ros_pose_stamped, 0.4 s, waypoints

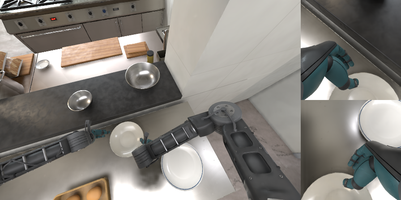R 301 32 103, 44 46 -77, -16 -81 -57, 35, tips 15 22 124, 21 72 125, 4 72 125, -13 72 121. L 351 284 109, 24 -59 -77, -16 -81 57, 35, tips 15 -22 124, 21 -72 126, 4 -72 126, -13 -72 122. Base. Head 0 63. Camera 223 0 813, 45 0 -89, 0 -100 0
right_pose: {position: {x: 0.3006, y: 0.0322, z: 0.1031}, orientation: {x: -0.930, y: 0.144, z: -0.194, w: 0.277}}
right_gripper: {position: 0.0354}
right_thumb: {thumb_x: 0.0150, thumb_y: 0.0215, thumb_z: 0.1243}
right_index: {index_x: 0.0209, index_y: 0.0719, index_z: 0.1249}
right_middle: {middle_x: 0.0040, middle_y: 0.0719, middle_z: 0.1252}
right_ring: {ring_x: -0.0127, ring_y: 0.0725, ring_z: 0.1214}
left_pose: {position: {x: 0.3515, y: 0.2836, z: 0.1088}, orientation: {x: 0.940, y: -0.037, z: 0.139, w: 0.308}}
left_gripper: {position: 0.0352}
left_thumb: {thumb_x: 0.0148, thumb_y: -0.0219, thumb_z: 0.1240}
left_index: {index_x: 0.0206, index_y: -0.0719, index_z: 0.1259}
left_middle: {middle_x: 0.0038, middle_y: -0.0722, middle_z: 0.1256}
left_ring: {ring_x: -0.0126, ring_y: -0.0720, ring_z: 0.1219}
base: {forward: 0.0000, left: 0.0000, turn_left: 0.000}
head: {pan: -0.001, tilt: 1.101}

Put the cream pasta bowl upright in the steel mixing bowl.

right_pose: {position: {x: 0.3037, y: 0.0359, z: 0.0788}, orientation: {x: -0.930, y: 0.144, z: -0.194, w: 0.276}}
right_gripper: {position: 0.0357}
right_thumb: {thumb_x: 0.0151, thumb_y: 0.0213, thumb_z: 0.1244}
right_index: {index_x: 0.0209, index_y: 0.0717, index_z: 0.1248}
right_middle: {middle_x: 0.0036, middle_y: 0.0719, middle_z: 0.1248}
right_ring: {ring_x: -0.0129, ring_y: 0.0722, ring_z: 0.1215}
left_pose: {position: {x: 0.3509, y: 0.2758, z: 0.0841}, orientation: {x: 0.940, y: -0.037, z: 0.139, w: 0.308}}
left_gripper: {position: 0.0354}
left_thumb: {thumb_x: 0.0150, thumb_y: -0.0217, thumb_z: 0.1240}
left_index: {index_x: 0.0206, index_y: -0.0718, index_z: 0.1259}
left_middle: {middle_x: 0.0042, middle_y: -0.0719, middle_z: 0.1256}
left_ring: {ring_x: -0.0125, ring_y: -0.0722, ring_z: 0.1219}
base: {forward: 0.0000, left: 0.0002, turn_left: 0.000}
